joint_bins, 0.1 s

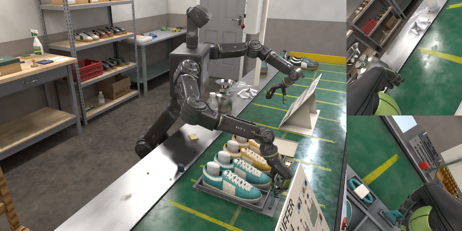R joints 62 72 -81 84 55 -51 30, 489 -523 80, -18 -23 -96, 98 -16 -15, 0, tips 15 38 125, 21 52 124, 2 49 123, -10 40 66, -22 39 60. L joints 95 23 -126 56 107 -102 165, 517 305 143, -3 -2 -100, 76 -65 -1, 94, tips 15 7 124, 21 -101 126, 4 -101 125, -13 -102 121, -28 -99 105. Torso joints 427. Base. Camera 356 -1493 837, -26 87 -43, 96 28 -1

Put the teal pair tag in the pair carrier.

127 128 128 128 127 129 129 0 128 128 128 128 128 128 128 128 128 128 128 128 128 128 128 128 128 128 128 128 128 128 250 128 128 128 128 128 128 128 128 128 128 128 128 128 128 128 128 128 128 128
